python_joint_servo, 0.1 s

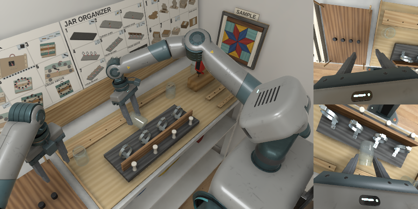R joints 110 8 -119 73 -52 85 38, 620 -34 106, -27 -7 -96, -27 96 1, 56. L joints 102 57 -85 106 100 -102 65, 564 356 184, 0 0 -100, 26 -97 0, 77. Torso joints 617. Base. Camera 12 413 887, 52 -51 -68, -70 -71 0
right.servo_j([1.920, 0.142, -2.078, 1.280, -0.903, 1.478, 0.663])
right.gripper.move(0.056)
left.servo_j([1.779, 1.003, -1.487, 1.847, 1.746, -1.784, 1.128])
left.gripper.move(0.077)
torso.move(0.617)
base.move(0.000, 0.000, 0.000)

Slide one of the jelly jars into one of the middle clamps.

right.servo_j([1.845, 0.082, -2.080, 1.107, -0.758, 1.607, 0.771])
right.gripper.move(0.046)
